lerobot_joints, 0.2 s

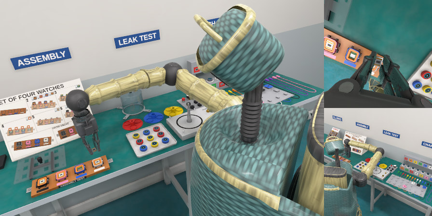R joints 99 23 93 102 99 95 -81, 679 74 859, 0 -1 -100, -33 -94 1, 20. Torso joints 414. Base. Camera -87 485 1459, 56 -67 -49, -80 -60 -11
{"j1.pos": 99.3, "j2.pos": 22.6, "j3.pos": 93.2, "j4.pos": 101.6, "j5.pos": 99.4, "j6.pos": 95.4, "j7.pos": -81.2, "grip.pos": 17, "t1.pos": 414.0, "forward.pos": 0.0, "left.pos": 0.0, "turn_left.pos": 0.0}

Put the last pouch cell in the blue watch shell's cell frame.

{"j1.pos": 99.4, "j2.pos": 19.7, "j3.pos": 92.4, "j4.pos": 99.6, "j5.pos": 99.3, "j6.pos": 94.5, "j7.pos": -77.0, "grip.pos": 14, "t1.pos": 413.9, "forward.pos": 0.0, "left.pos": 0.0, "turn_left.pos": 0.0}
